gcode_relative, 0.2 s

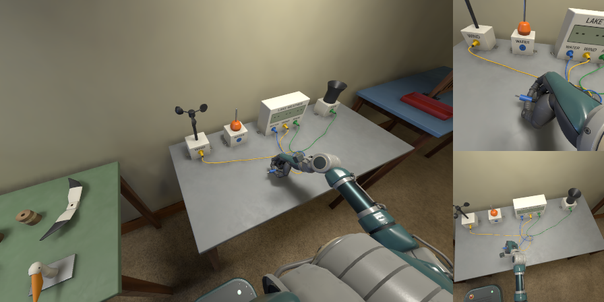R 425 -394 39, 10 51 -86, 98 -22 -1, 2, tips 18 34 106, 18 57 108, 7 45 64, -10 43 57, -22 41 51. Base. Head -24 48. Camera 123 -38 647, 61 -27 -74, -41 -91 0

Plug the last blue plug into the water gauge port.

G91 G1 X24.1 Y8.5 Z2.4 A-0.3 B0.5 C-11.2 S0.0
M100 (thumb) 0.2 2.7 -1.8
M100 (index) 0.9 -2.7 -2.0
M100 (middle) 0.0 -0.1 -1.0
M100 (ring) 0.1 -0.2 -0.9
